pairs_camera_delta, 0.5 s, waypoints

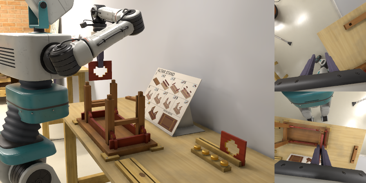R -185 -132 1373, -1 98 22, -45 -20 87, 7. L -519 -41 1645, -1 97 23, 100 0 7, 43. Base. Camera 494, 1 -97 -22

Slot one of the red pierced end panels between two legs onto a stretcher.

R: position x=+1 y=+21 z=+5 grip=-7 | L: position x=+0 y=+0 z=+0 | base forward=+0 left=+0 turn_left=+0.0
